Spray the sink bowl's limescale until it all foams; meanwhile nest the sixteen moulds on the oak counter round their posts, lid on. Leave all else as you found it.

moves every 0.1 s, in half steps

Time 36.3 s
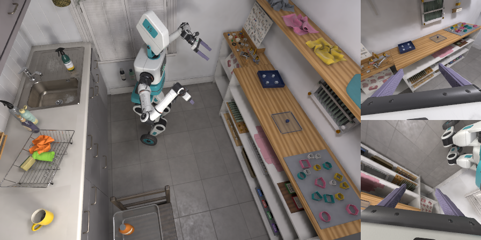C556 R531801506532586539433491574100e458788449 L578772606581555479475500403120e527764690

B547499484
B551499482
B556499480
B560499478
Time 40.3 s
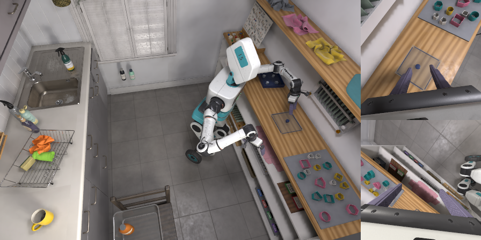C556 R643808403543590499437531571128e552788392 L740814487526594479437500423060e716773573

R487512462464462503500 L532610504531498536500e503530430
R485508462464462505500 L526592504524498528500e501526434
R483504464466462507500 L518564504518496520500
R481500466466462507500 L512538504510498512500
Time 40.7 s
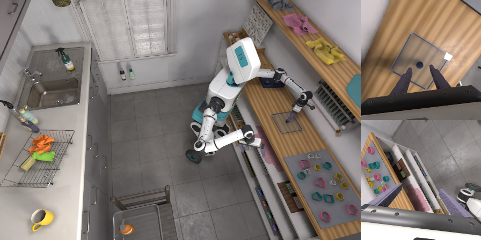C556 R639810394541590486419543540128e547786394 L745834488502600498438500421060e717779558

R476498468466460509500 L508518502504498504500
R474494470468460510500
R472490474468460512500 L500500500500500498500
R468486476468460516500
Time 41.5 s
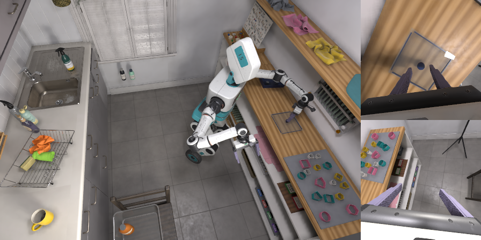C556 R627805384537587468409528470128e536781398 L746836489500600500438500421060e717780557

R476484496486480516500
R484488498492488512500
hold
hold
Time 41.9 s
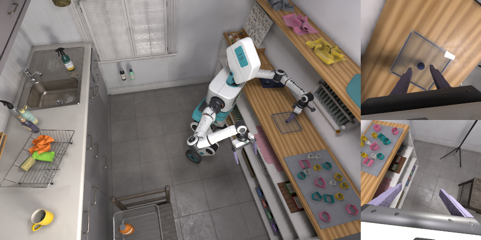C556 R623802383533588466411517458128e536781398 L746836489500600500438500421060e716780557

R500500500500500500500
hold
hold
L500516498
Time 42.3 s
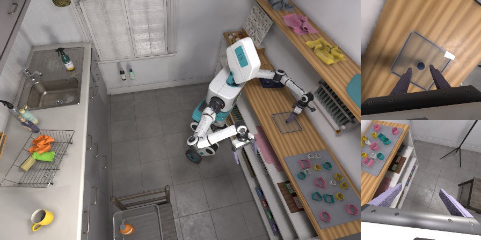C556 R623802383533588466411517458128e536781398 L746836489500600500438500421060e716780557

L500534498
L500542498
L500538500
L500534500
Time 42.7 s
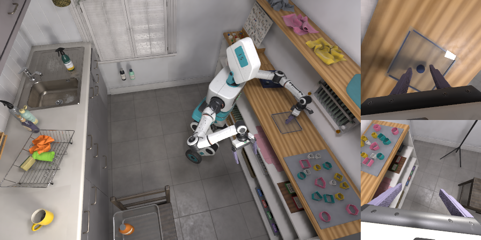C556 R623802383533588466411517458128e536781398 L746844488500600500438500421060e716784557

L500526500
L500516500
hold
hold
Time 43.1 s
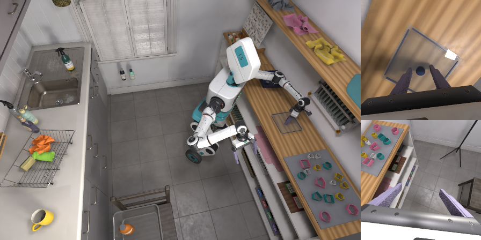C556 R623802383533588466411517458128e536781398 L746848488500600500438500421060e716786557

hold
hold
L500500500500500500463
hold
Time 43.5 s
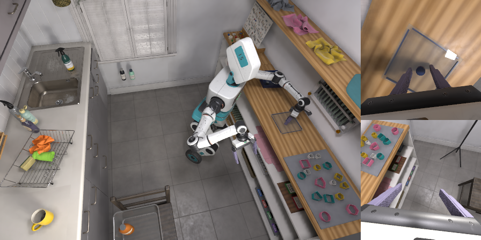C556 R623802383533588466411517458128e536781398 L746848488500600500438500421060e716786557

hold
hold
hold
hold
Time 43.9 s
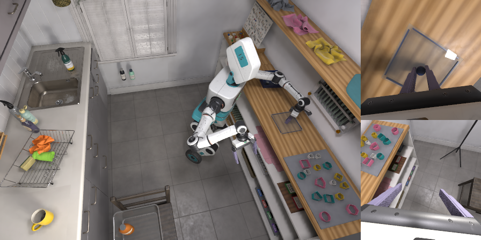C556 R623802383533588466411517458128e536781398 L746848488500600500438500421029e716786557

Le502486498
Le500472498
L500500500500500500490e500466498
R500500500 Le498454496
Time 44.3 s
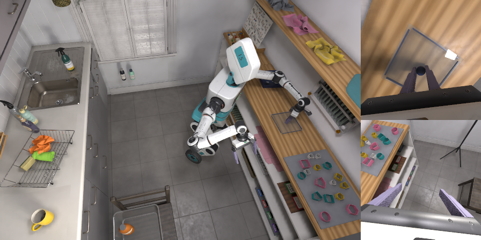C556 R623802383533588466411518458128e537782397 L746848488500600500438500421029e717784557

Le498444496
Le498438496
Re500498500 L500490500e494408494
L502460498e494396492
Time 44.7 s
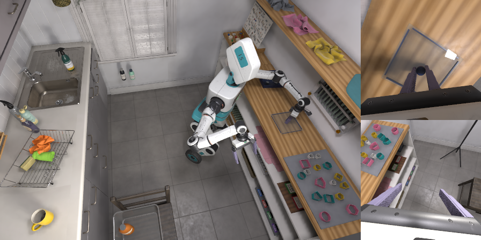C556 R623802383533588466411517458128e537781398 L745848488500600500438500422029e716779557

L510424492500496500500e490420482
L517410466500496500500e485454452
L525424444500496500500e479476418
L533448438500494500500e469488404
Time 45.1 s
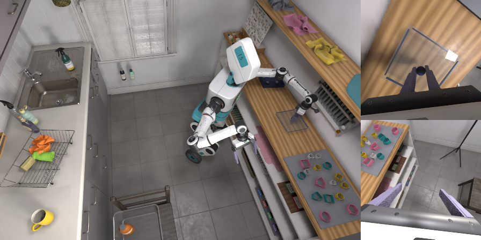C556 R623802383533588465411517458128e536781398 L749831481499600500440500420029e713767547

L535478459500494498500
L534508511500494498500
L527526558500494498500
L509524592498494500500
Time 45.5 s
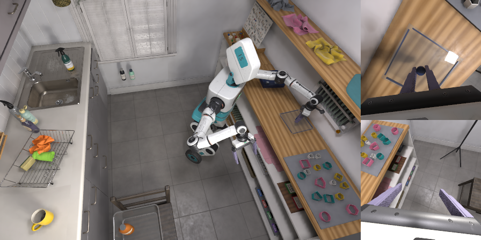C556 R623802383533588466411518458128e536781398 L756831482500600501443501417029e712768543

L486514608500494502500
L472500618500494502500e514490638
L464492621500492502500e498486640
L458486623500492502500
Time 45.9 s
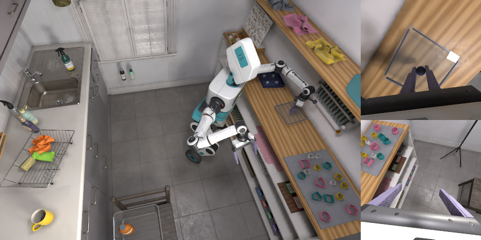C556 R623802383533588466411518458128e536781398 L751833507500600499448500415029e715766573

L456478621502490502500
L454472619502490502500
L452466617502490502500
L450462617502490502500
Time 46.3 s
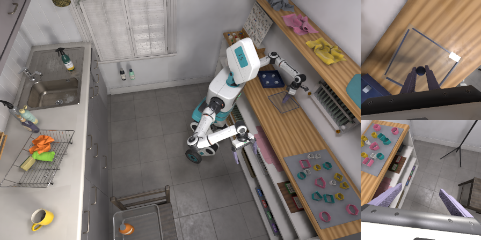C556 R623802383533588466411518458128e536781398 L741827532500600499454500411029e708768600

L450458613502490502500
L450456609502490502500
L450456603502490502500
L457460589502490502500
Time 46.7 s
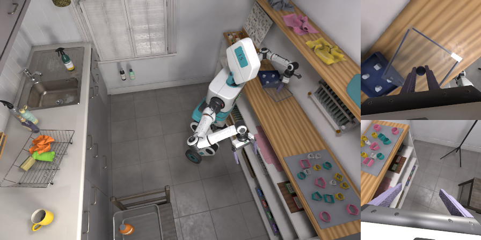C556 R623802383533588466411518458128e536781398 L730819556500600499461500408029e696774619

L465466573502492502500
L473472556502494502500
L481478540502494502500
L490488520
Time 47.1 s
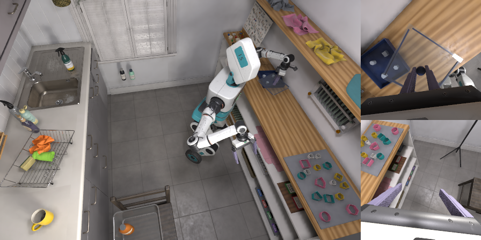C556 R623802383533588466411518458128e536781398 L724813568500600500466500406029e689778626

L498496506500500500500
hold
hold
hold
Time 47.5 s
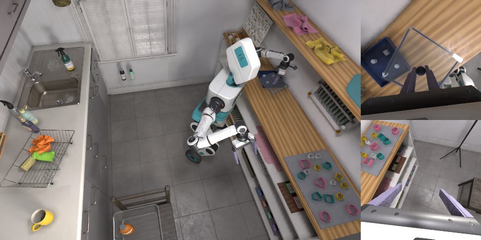C556 R623802383533588466411517458128e536781398 L723812569500600500466500406029e688778627

hold
B499500504
B499500509
B498500515
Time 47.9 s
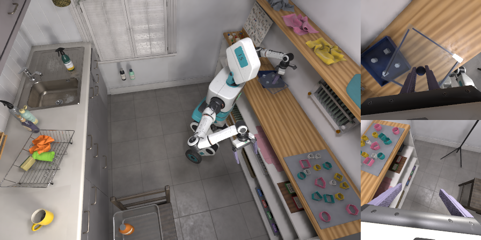C556 R625802384534588466411518457128e538781397 L723812571500600500467500406029e687778628

B498500520
R500500500 L498500502 B498500525
B497500531
R502500500 B496500536
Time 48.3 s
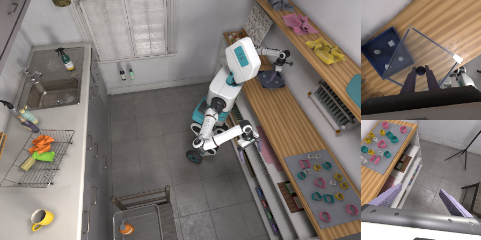C556 R634802387536588469415517451128e547781394 L718813581500600500474500403029e678778635

B496500541
B495500546
L500498500 B495500551
B495499555
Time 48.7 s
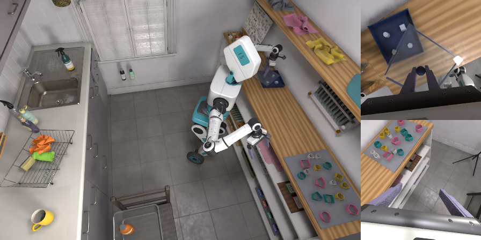C556 R651802395540588474422517440128e564781389 L707812599500600500487500401029e660778647

B494499559
L500498500 B493500563
B493500567
R502500502 B493500570
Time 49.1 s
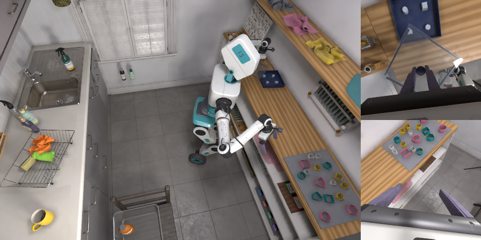C556 R672802409544588482435517426128e587781387 L688812620500600500507500400029e633778658

R502500500 B493499573
B493499576
L498500500 B492499578
B492500580
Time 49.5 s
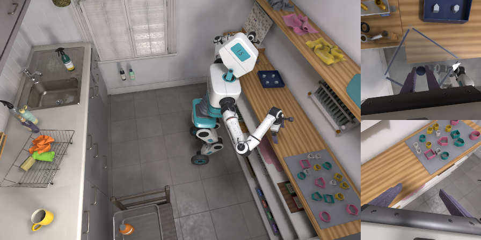C556 R694802431547588493454517413128e617781391 L661812640500600500529500404029e598778665

B492500582
L500498500 B492499584
B491499585
R500500500 B491499585
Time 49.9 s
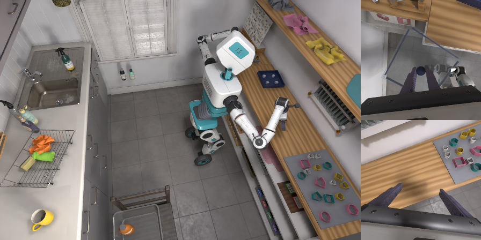C556 R711802461547588505477517404128e646781402 L626812655500600500552500415029e559778663

R500500500500498498500 B491499585
R500500500 L500500500500498502500 B492499585
R498500500500500500500 B492500585
L500498500 B492500584
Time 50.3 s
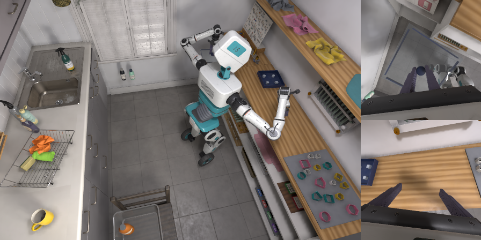C556 R720802495545588517503517402128e673781421 L588812660500600499573500432029e521778650

R500500500 B492499583
B492499582
B492500580
B492500577
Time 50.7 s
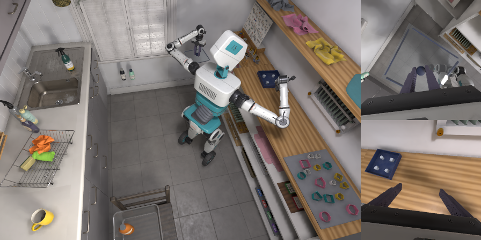C556 R720802528539588528528517405128e693781445 L551812656500600499588500452029e489778630

B492499574
B493499572
B493500569
B493500565
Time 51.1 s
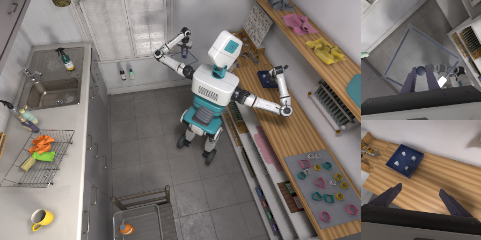C556 R713802557532588535548517414128e705781470 L520812644500600499596500473029e466778605

L500500500 B494500561
B495499557
R502500498 B495499553
B495500549
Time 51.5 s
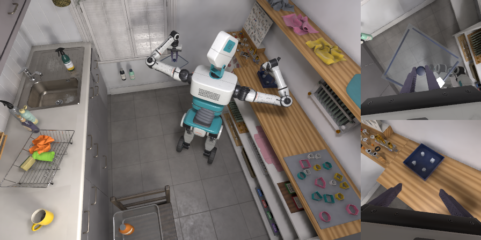C556 R703802579525588541562517424128e710781491 L498812630500600499600500490029e451778583

L500498500 B495500544
B496500539
B497500534
L502498500 B497500529
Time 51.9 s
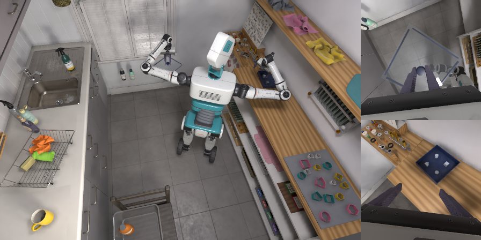C556 R694802592520588543571517432128e712781506 L484812619500600499600500502029e443778566

L502500500500502500500 B498500523
L502498500 B498500518
R502500498 L502498502 B499500512
R502500498 B499500506
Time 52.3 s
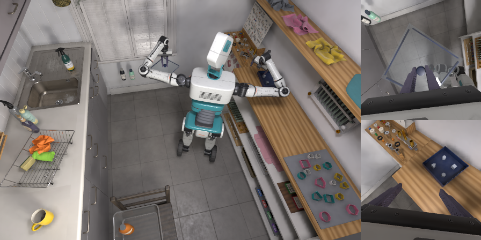C556 R689802598518588545575517436128e712781513 L479812613500600499600500507029e441778557

hold
hold
hold
hold
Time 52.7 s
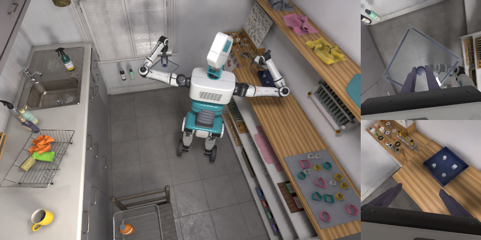C556 R689802598518588545575517436128e712781513 L478812613500600499600500507029e441778557

R522502478500508502460
R549508459500518506460
R575522449500524514460
R591540453500528522460
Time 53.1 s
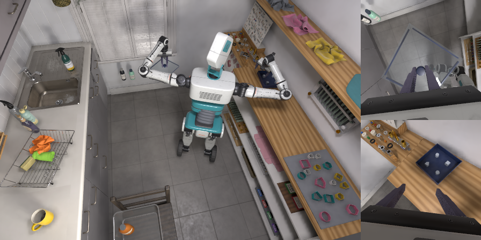C556 R699805591518589542566521428094e709775498 L478812612500600499600500507029e441778557

R596556471502528528460
R594570493502526530462e486490468
R590580509498524530500e504508506
R584584521494522530500e517520538
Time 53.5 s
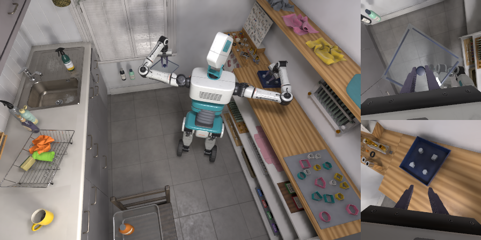C556 R719819588506592540545533417050e706771488 L478812612500600499600500507029e440778557

R582582527488522528500
R580574527482522524500
R572560519470524516500
R562538509464526507500
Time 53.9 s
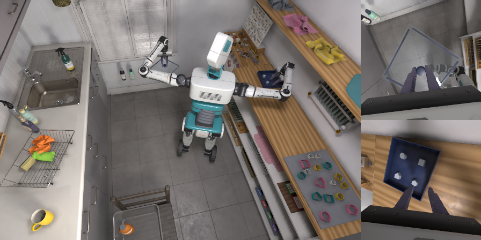C556 R737835593494596526524527407050e711780507 L478812612500600499600500507029e440778557

R544518499464524499500
R530500490468520494500
R518492490474514492500
R510492494482508494500
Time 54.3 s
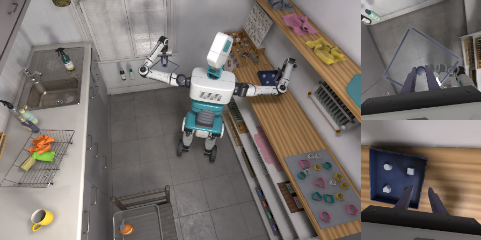C556 R745836591498600504509504401050e711786524 L478812612500600499600500507029e440778557

R504496496490504496500
hold
R500500500
hold
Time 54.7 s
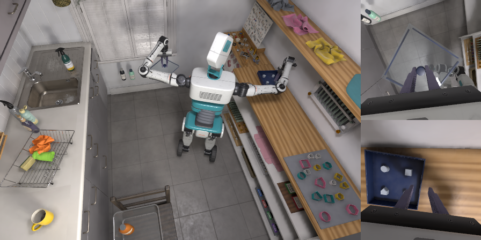C556 R745836591500600500508500400050e711787527 L478812612500600499600500507029e440778557

hold
R498520500502500500476
R496538500
R498546500
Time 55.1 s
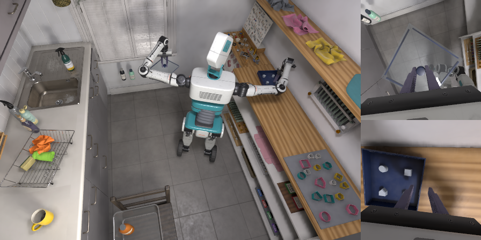C556 R745840591500600500508500400050e711787525 L478812612500600499600500507029e440778557

R500544500
R500540500
R500532500
R500518500
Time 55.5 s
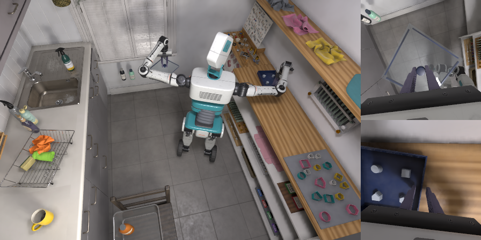C556 R745849591500600500508500400026e711789524 L478812612500600499600500507029e440778557

hold
hold
hold
hold
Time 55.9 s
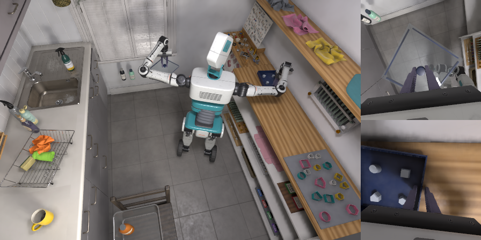C556 R745849591500600500508500400026e711789524 L478812612500600499600500507029e440778557

R500500500500500500474
hold
hold
hold
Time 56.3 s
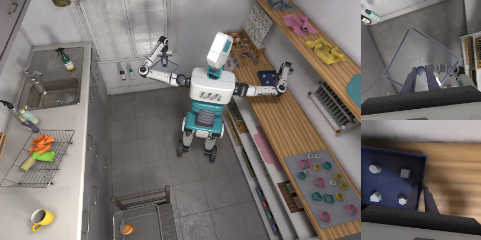C556 R745849591500600500508500400009e711789524 L478812612500600499600500507029e440778557

hold
hold
R498480498
R496446494
